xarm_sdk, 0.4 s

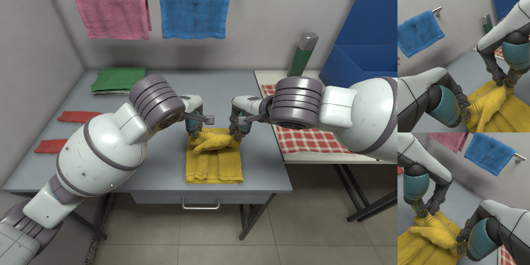R 626 -117 903, 5 10 -99, 98 19 6, 0, tips 20 42 154, 31 61 154, 6 64 154. L 631 10 903, 5 -11 -99, -98 20 -7, 0, tips 22 -45 154, 31 -64 155, 6 -64 154. Base. Head 0 49. Camera 225 0 1354, 66 0 -75, 0 -100 0
right.set_servo_cartesian([626.1, -117.3, 903.3, 176.3, -5.3, 101.3])
right.set_gripper_position(0)
right.move_thumb(20.4, 41.9, 154.1)
right.move_index(31.1, 60.9, 154.3)
right.move_middle(5.8, 63.7, 154.1)
left.set_servo_cartesian([631.2, 10.0, 903.4, -175.7, -5.6, -101.8])
left.set_gripper_position(0)
left.move_thumb(22.5, -44.8, 153.8)
left.move_index(30.7, -64.5, 155.2)
left.move_middle(6.3, -64.2, 154.2)
base.move(0.0, 0.0, 0.0)
head.move(-0.1, 48.6)

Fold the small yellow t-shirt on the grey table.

right.set_servo_cartesian([599.6, -116.0, 870.7, 176.1, -6.0, 100.6])
right.move_thumb(22.9, 64.1, 146.7)
right.move_index(29.2, 48.9, 149.3)
right.move_middle(6.7, 58.6, 151.4)
left.set_servo_cartesian([604.0, 10.4, 870.3, -175.7, -5.9, -101.3])
left.move_thumb(23.6, -64.5, 147.1)
left.move_index(29.2, -50.1, 149.2)
left.move_middle(6.6, -59.9, 151.9)
